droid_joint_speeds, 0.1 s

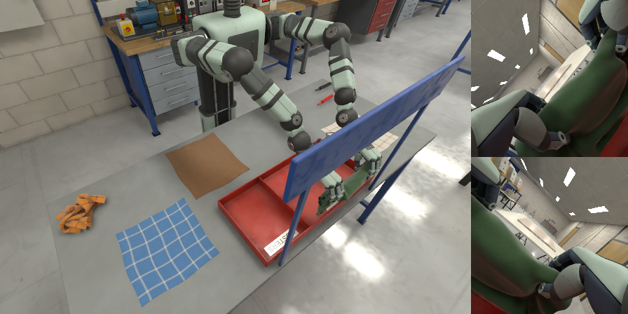R joints 105 -1 27 67 20 27 -1, 724 -80 153, 43 11 -90, 90 -13 41, 10, tips 10 23 104, 17 49 106, 3 43 106, -10 38 102. L joints 101 7 34 65 10 23 -28, 728 75 150, 40 -10 -91, -90 12 -41, 22, tips 14 -9 105, 17 -48 105, 3 -40 106, -11 -40 103. Torso joints 837. Base. Camera 901 -571 770, -57 39 -72, 57 82 -1

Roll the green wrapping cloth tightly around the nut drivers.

[-0.23, -0.07, -0.04, -0.22, -0.03, 0.07, 0.00, 1.00, 0.000, 0.000, 0.000, 0.000, 0.000, 0.000, 0.000, 0.000, 0.000, 0.000, 0.000, 0.000, -0.19, -0.06, -0.05, -0.20, -0.10, -0.01, -0.02, 0.90, 0.000, 0.000, 0.000, 0.000, 0.000, 0.000, 0.000, 0.000, 0.000, 0.000, 0.000, 0.000, 0.000, 0.000, 0.000, 0.00]
